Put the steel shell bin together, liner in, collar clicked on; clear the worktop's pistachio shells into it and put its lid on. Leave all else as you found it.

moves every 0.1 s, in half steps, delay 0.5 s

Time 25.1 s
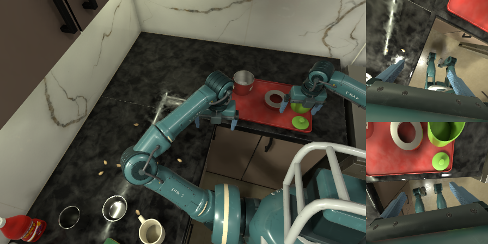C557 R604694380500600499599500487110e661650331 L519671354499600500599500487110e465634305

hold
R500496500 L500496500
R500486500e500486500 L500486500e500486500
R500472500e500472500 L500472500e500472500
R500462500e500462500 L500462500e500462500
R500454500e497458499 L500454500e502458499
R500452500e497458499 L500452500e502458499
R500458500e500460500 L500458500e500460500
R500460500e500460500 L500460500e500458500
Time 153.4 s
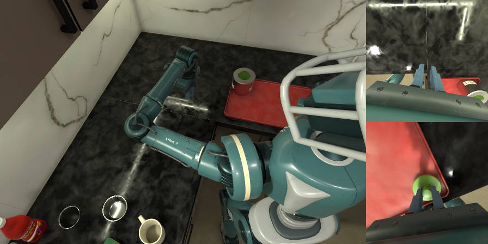C557 R624727388500600499584500446022e693642380 L497691407500600501552500585017e458653344

R417456581500510500500e417472551
R413468588500510500500e410484550
R411474587502510501500e407490544 L502500501
R411478587502510501500e406496537
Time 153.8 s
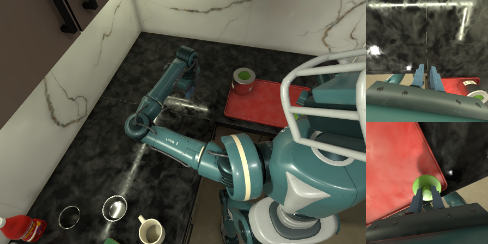C557 R621715391500600500583500444022e692637379 L497691406500600501552500585017e458653344

R411480587502510501500
R413484588502510501500
R419488582502508501500
R435492568502506501500
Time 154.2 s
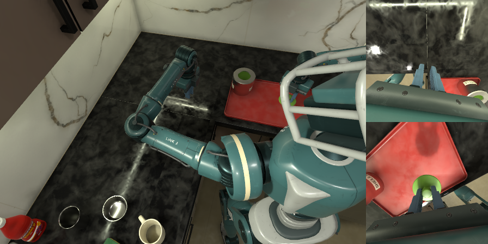C557 R604705408500600499578499438022e674631390 L497691407500600500552500585017e458653344

R455498546502506501500
R478502525
R495502509
hold
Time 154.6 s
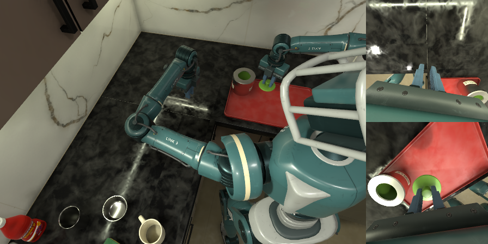C557 R584700427500600499573499432022e652631397 L497691407500600500552500585017e459653344

R502500501
R498500504
R484500518
R467500532
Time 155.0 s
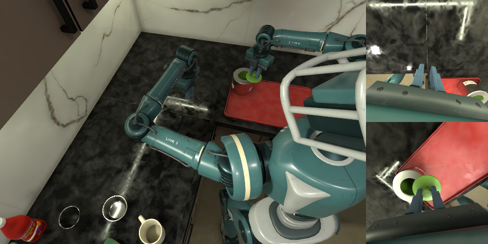C557 R573699437500600499571500429022e638634399 L497691407500600500552500585017e459653344

R462504539
R468506535
R482512522
R494518508
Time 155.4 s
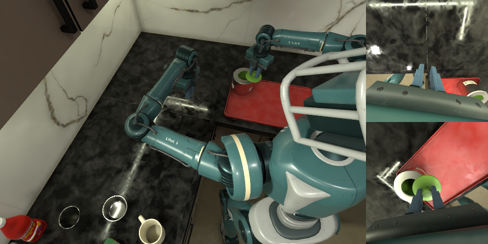C557 R573699438499600500571500429022e637635399 L497691407500600500552500585017e459653344

R499520502
R500518500
R500516500
R500514500
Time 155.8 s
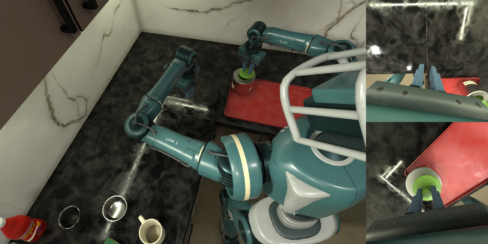C557 R565700445500600499571500429022e624639398 L497691407500600500552500585017e459653344

R502512501
hold
hold
R502506501498500499528
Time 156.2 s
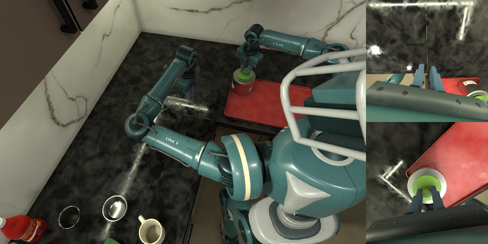C557 R564704446499600500571500429022e622641398 L497691407500600500552500585017e459653344

R502504501
hold
R500494500
R500474500
R501450498
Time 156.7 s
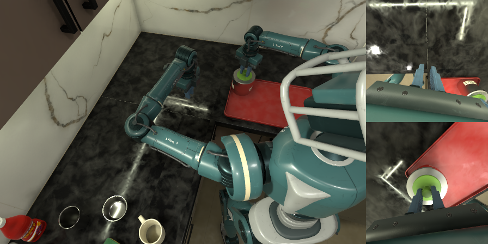C557 R564705446499600500571500429022e622642398 L497691407500600500552500585017e459653344

R507432486
R518424471
R532430447
R545442427500500500500e590438493
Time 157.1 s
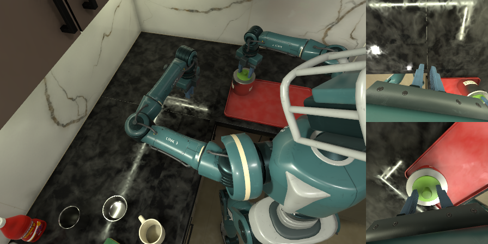C557 R564705446500600499571499429050e622642398 L497691407500600500552500585017e459653344

R552454414
R553464413
R543476428
R531484449
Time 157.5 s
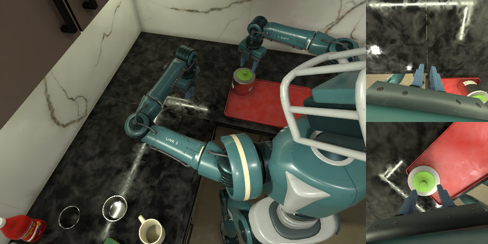C557 R566692443500600499571500429050e627634398 L497691407500600500552500585017e459653344

R517492473
hold
hold
hold
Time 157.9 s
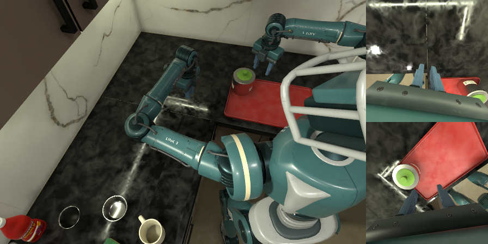C557 R577681425500600500571500429050e647623395 L497691407500600500552500585017e459653344

hold
R500500500
hold
hold
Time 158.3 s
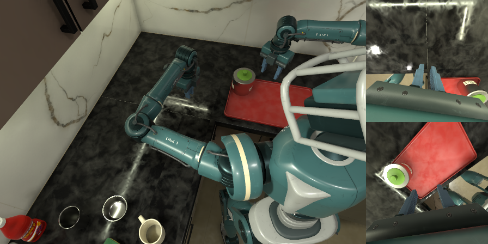C557 R582678418500600500571500429050e653621394 L497691407500600500552500585017e459653344

hold
hold
hold
hold
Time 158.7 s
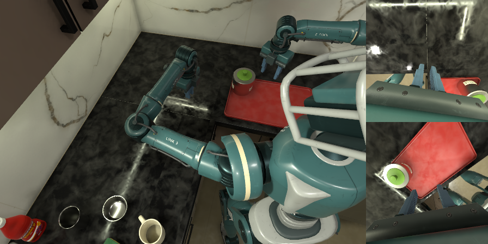C557 R582678418500600499571500429050e653621394 L497691407500600500552500585017e459653344

hold
hold
hold
hold
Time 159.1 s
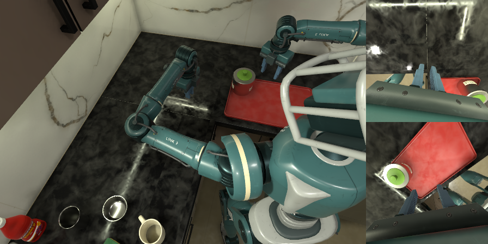C557 R582678419500600499571500429050e653621394 L497691407500600500552500585017e459653344

done
